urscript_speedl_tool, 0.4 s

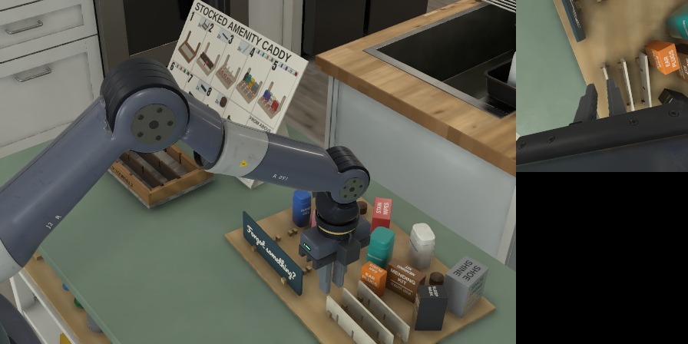R 125 869 888, 0 100 0, 84 0 55, 17. Base. Camera 963, 0 59 81, 100 0 0

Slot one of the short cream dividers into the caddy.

speedl(in_tool([-0.101, 0.017, 0.037, 0.02, -0.01, 0.02]), a=5)
rq_move(215)
set_base([0.000, 0.000, 0.000])
